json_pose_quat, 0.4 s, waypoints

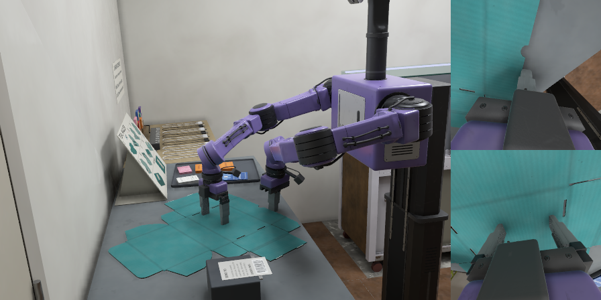R 578 -25 15, 1 0 -100, 51 -86 0, 94. L 376 -40 14, 6 -10 -99, -83 -56 0, 0. Base. Camera 701 1282 624, -12 -95 -28, -99 15 -6
{"right": {"position": [0.578, -0.025, 0.015], "rotation": [0.001, -0.965, -0.263, -0.004], "gripper": 0.094}, "left": {"position": [0.376, -0.040, 0.014], "rotation": [0.030, 0.882, -0.467, 0.053], "gripper": 0.000}, "base": [0.000, 0.000, 0.000]}

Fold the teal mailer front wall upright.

{"right": {"position": [0.577, -0.025, 0.007], "rotation": [-0.001, -0.965, -0.262, -0.001]}, "left": {"position": [0.381, -0.034, 0.021], "rotation": [0.038, 0.838, -0.515, 0.176]}, "base": [0.001, 0.000, 0.000]}
